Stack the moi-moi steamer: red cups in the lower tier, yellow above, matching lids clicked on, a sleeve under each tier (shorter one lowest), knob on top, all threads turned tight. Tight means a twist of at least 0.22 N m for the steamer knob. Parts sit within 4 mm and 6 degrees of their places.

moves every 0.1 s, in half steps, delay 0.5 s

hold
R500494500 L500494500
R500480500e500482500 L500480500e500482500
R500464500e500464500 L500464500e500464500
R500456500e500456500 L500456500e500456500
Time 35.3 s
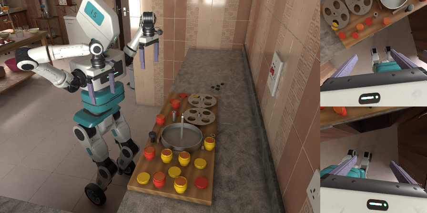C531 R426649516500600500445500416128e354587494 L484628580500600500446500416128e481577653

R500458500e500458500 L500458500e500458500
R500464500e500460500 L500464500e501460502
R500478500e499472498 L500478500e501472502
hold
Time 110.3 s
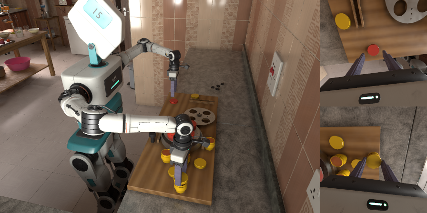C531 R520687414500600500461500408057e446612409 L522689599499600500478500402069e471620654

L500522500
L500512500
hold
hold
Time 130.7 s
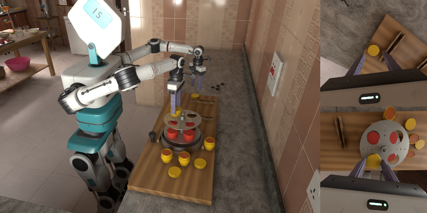C531 R520665509501600500461500408071e469594454 L562687617500600500546500411069e490616638

R499466494e490482501
R498456484500498498500e485476496
R496464454500494496500
R497478422498490496500
R496496400498488496500
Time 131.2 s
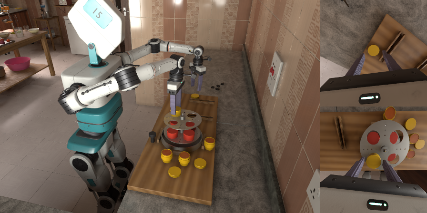C531 R520664509501600500461500408071e469593454 L562687617500600500546500411069e490616638

R495510394498486496497
R495520394497486494500e460510422
R496524396497488494500e457512427
R494528396497488494500e457520429
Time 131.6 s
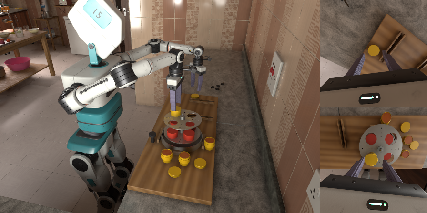C531 R520656502503600500464501407071e464589446 L562687618500600500546500411069e490616638

R494536398497488494500e456526433
R496542400497488494500e456530439
R496546402497486494500e455534443
R495554408497486494500
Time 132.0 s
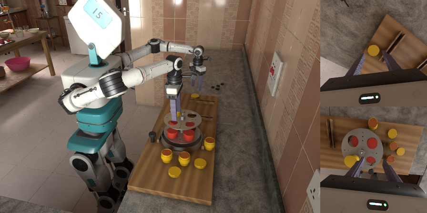C531 R519658478508600499474501403069e455592428 L562687617500600500546500411069e490616638

R496560416499488494500
R498562434500490496500
R498560452500492496500
R499550474498494496500
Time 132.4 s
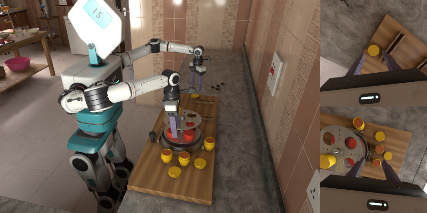C531 R518667456512599498484500401068e445599414 L562687617500600500546500411069e490616638

R499536488
R502518496
hold
R500500500
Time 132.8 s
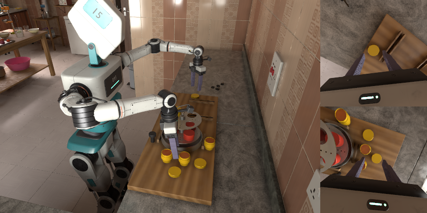C531 R517680439516599499493501400068e438607406 L562687617500600500546500411069e490616638

hold
R500502500
R500518502
R500536504502500502500e508506503
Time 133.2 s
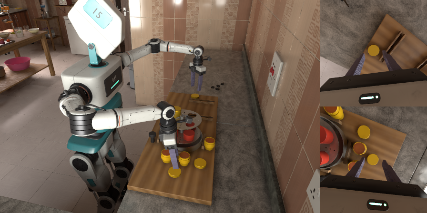C531 R517687437518598499495500400068e438610405 L562687617500600500546500411069e490616638

R500552502
R502558500
R500550500
R500536500
R500522500
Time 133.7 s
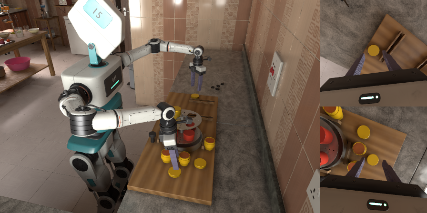C531 R517689437518598499494500400068e439610405 L562687617500600500546500411069e490616638

R500512500
hold
hold
R500500500500500500460
